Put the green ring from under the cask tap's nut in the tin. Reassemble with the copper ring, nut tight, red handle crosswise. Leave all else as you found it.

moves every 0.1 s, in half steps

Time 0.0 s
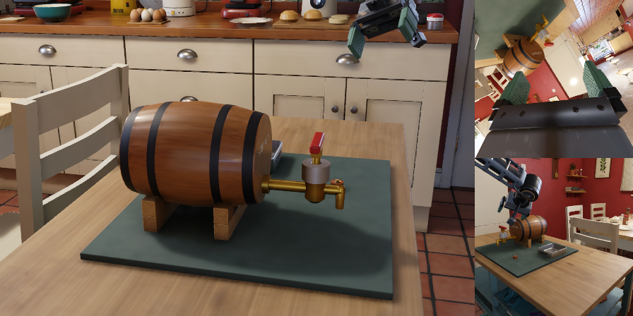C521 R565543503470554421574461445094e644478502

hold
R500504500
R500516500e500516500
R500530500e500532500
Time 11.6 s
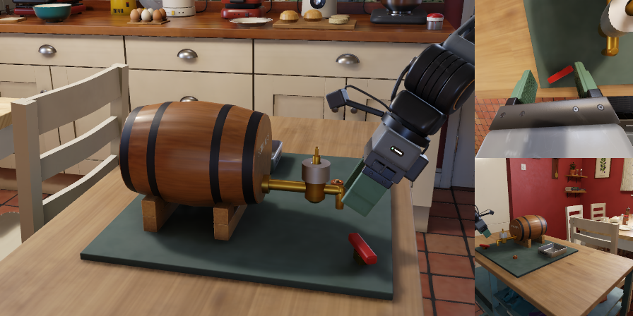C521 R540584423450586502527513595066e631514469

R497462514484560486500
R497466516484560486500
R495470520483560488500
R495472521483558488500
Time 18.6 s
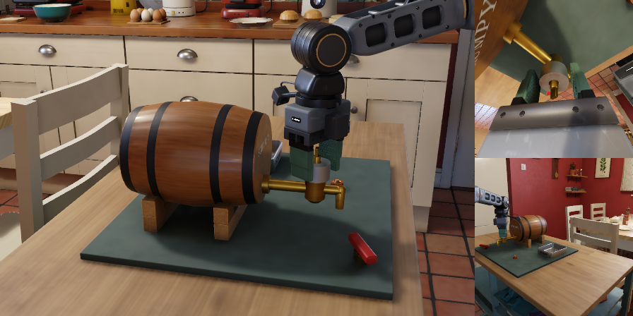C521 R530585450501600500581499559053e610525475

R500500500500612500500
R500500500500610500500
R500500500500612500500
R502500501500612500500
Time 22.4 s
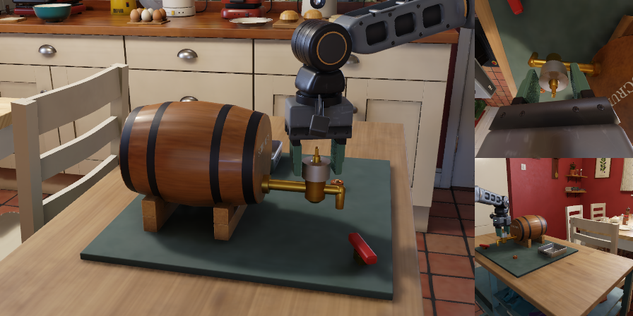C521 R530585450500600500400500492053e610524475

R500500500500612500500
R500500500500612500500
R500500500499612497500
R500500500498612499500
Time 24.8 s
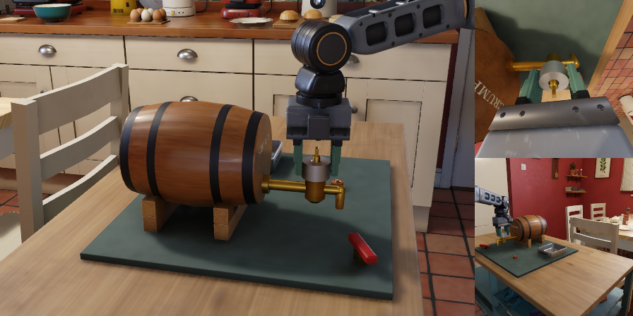C521 R530585450500600500600500501044e610525475

R499498502499388502500
R499498502499388502500
R499498502499388502500
R499498502499390502500
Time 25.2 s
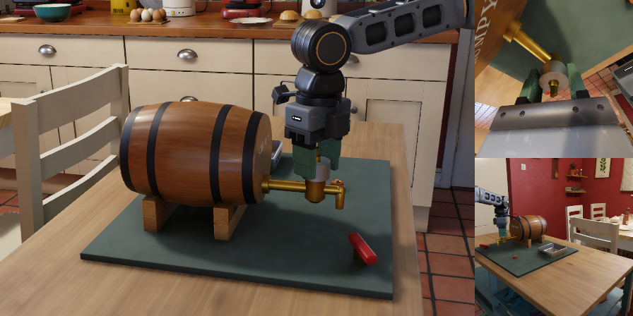C521 R530585450501600500567499575044e610525475

R499498502499390502500
R499498502499388504500
R497498501499388504500
R497498501499388502500
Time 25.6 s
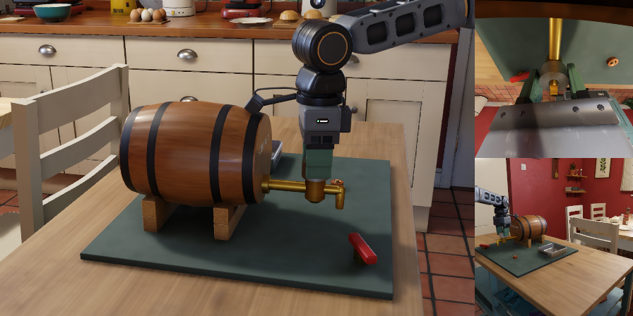C521 R530585450500600501491499600044e611524475

R498498499499388502500
R500498500499388502500
R500498500500388500500
R499498502500388500500
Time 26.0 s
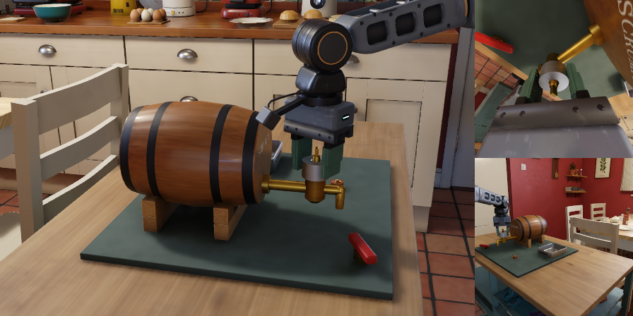C521 R530585450500600500420500560044e611524475

R499498502499388502500
R499498502499388502500
R500498500499396502510
R500498500499432502509
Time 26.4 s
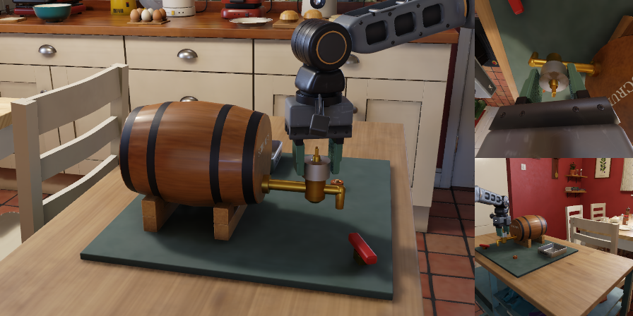C521 R530584450501600500401500483044e610524475

R500498500499476502500
R500498500499536502500
R500500500500586500500
R500500500501608498500
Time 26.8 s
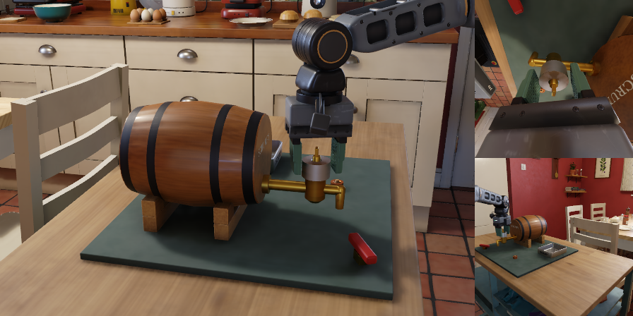C521 R530584450500600500400500502053e611524475

R500500500501612498500
R500502500500612500500
R500500500500612500500
R500500500498612499500
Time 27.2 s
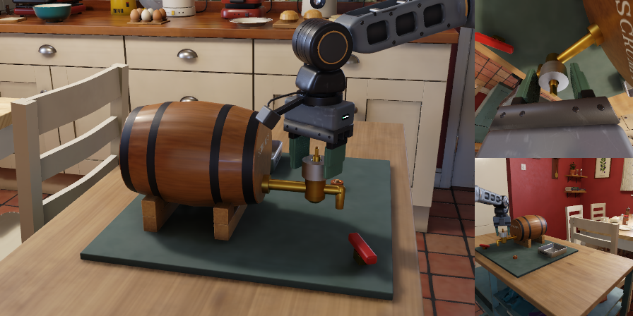C521 R530584450500600500434500575053e611524475

R500500500498612499500
R500500500501612498500
R500500500501612498500
R500500500500610500500
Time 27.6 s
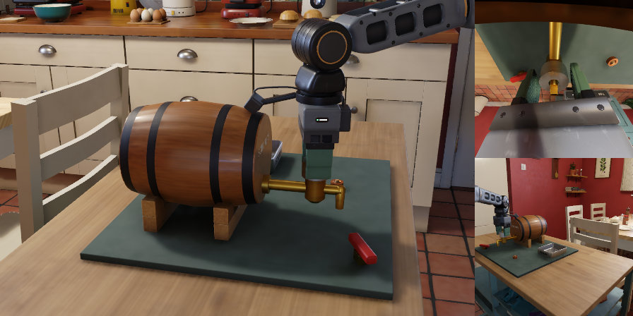C521 R530584450500600500512500599053e610525475

R499498502500610500500
R500500500498612499500
R500502500498612499500
R500500500500612500500
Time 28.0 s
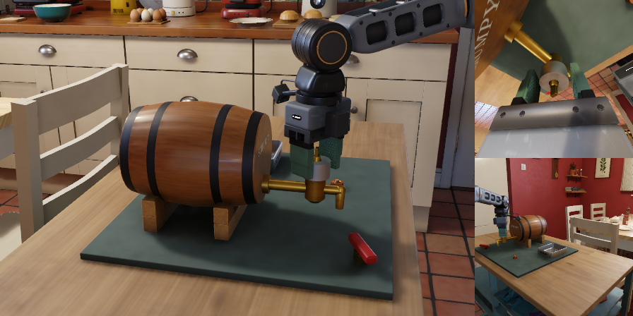C521 R530584450500600500581500559053e611524475

R500498500501612498500
R500500500499612497500
R500500500500612500500
R500500500500610500500
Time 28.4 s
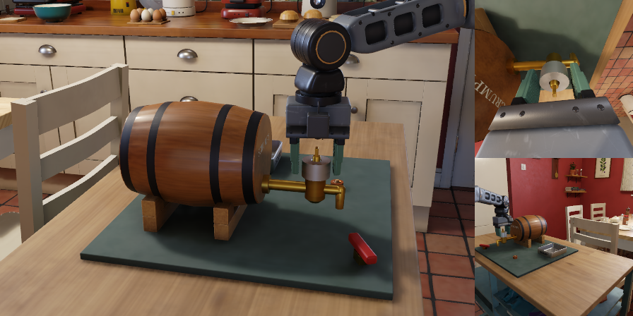C521 R530584450501600500599499490053e610525475

R500500500500604500480
R499500502500570500500
R500500500500532500500
hold
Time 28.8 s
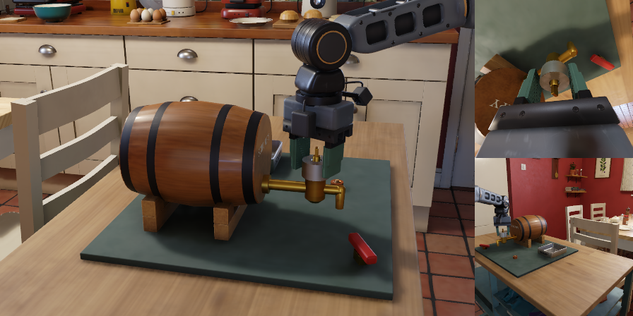C521 R530584450500600500575500434048e610524475

hold
hold
hold
R500500500500454500500
R500498500500408500500
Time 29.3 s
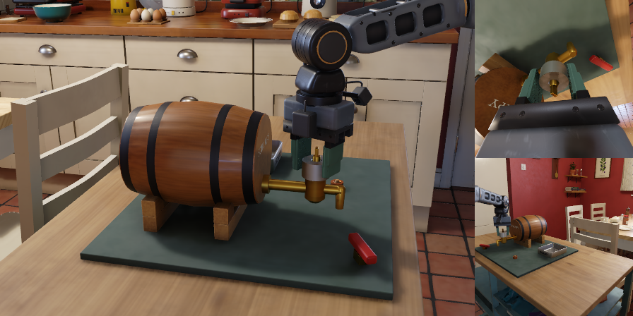C521 R530584450500600500582500442045e610524475

R500498500499388502500
R499498502499388502500
R499498502499388502500
R499498502501388503500
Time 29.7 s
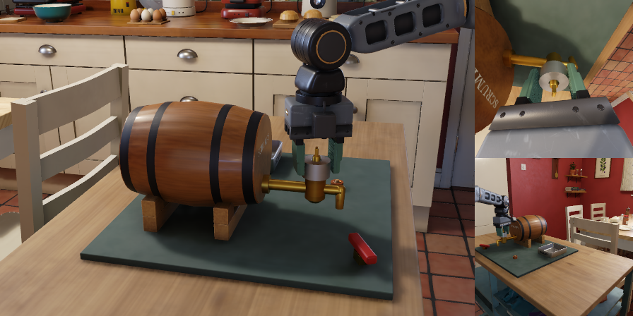C521 R530584450501600500598499521045e610525475

R499498502501388503500
R500498500499390502500
R500498500499390502500
R500498500499388502500
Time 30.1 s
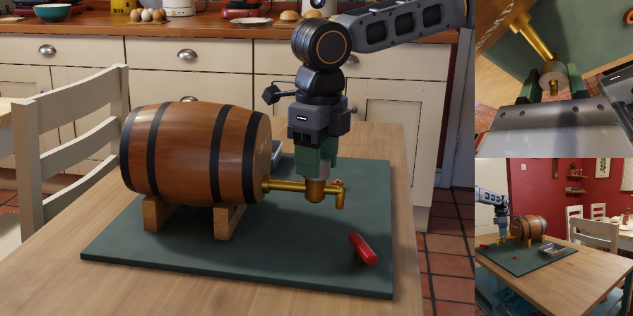C521 R530584450501600501551499586045e610525475

R500498500499388502500
R500498500497388501500
R500498500497388501500
R500498500497388501500
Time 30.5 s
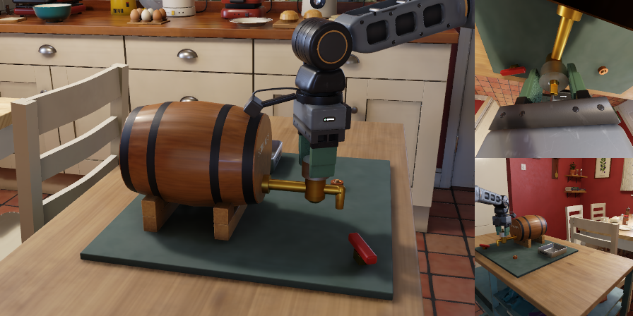C521 R530584450500600501470499595045e611524475

R500498500499388502500
R499498502500388500500
R499498502500388500500
R499498502500390500500
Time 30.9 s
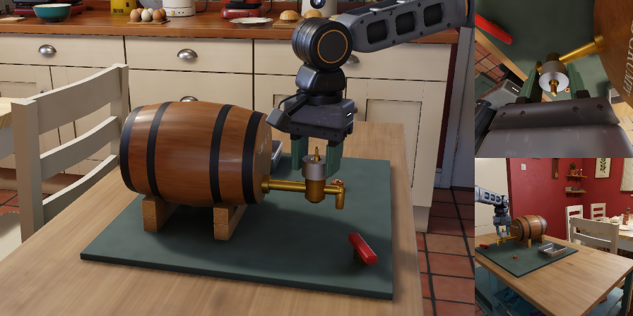C521 R530584450500600500409500542045e611524475

R499498502500388500500
R500498500499394502510
R500498500499430502508
R500498500500478500500
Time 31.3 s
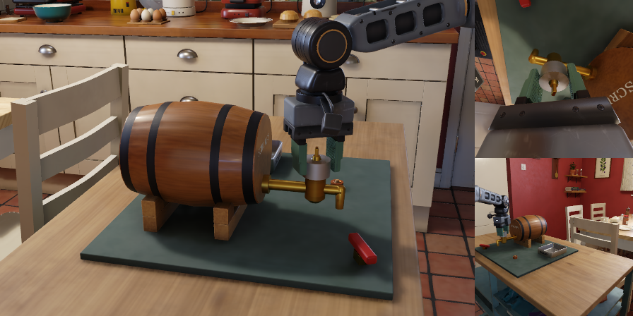C521 R530584450500600500404500473048e611524475

R499500502500538500500
R500502500500586500500
R500500500500608500500
R500500500500612500500
